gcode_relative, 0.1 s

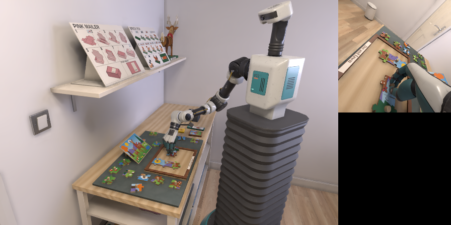R 357 -336 45, 1 -2 -100, 84 54 -1, 4, tips 15 37 124, 24 58 125, 6 56 125, -10 42 60, -21 40 55. Base. Camera 951 646 742, -47 -81 -36, -87 50 1

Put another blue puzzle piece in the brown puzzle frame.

G91 G1 X0.0 Y0.0 Z0.0 A0.0 B0.0 C0.0 S2.9
M100 (thumb) 0.4 -5.1 1.3
M100 (index) 1.0 1.6 0.5
M100 (middle) 0.0 1.1 0.6
